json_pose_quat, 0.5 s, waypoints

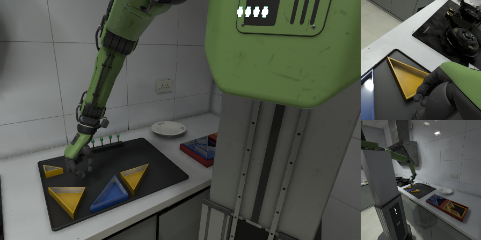R -36 -570 80, -19 17 -97, 93 -29 -23, 13, tips 15 33 124, 24 61 125, 7 61 125, -10 40 66. Base. Camera 370 42 550, -80 -47 -36, -52 85 6
{"arm": {"position": [-0.036, -0.570, 0.080], "rotation": [0.126, -0.803, -0.582, 0.026], "gripper": 0.013, "thumb": [0.015, 0.033, 0.124], "index": [0.024, 0.061, 0.125], "middle": [0.007, 0.061, 0.125], "ring": [-0.010, 0.040, 0.066]}, "base": [0.000, 0.000, 0.000]}

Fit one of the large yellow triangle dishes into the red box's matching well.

{"arm": {"position": [-0.037, -0.569, 0.080], "index": [0.023, 0.060, 0.125], "ring": [-0.010, 0.041, 0.066]}, "base": [0.005, 0.000, 0.182]}
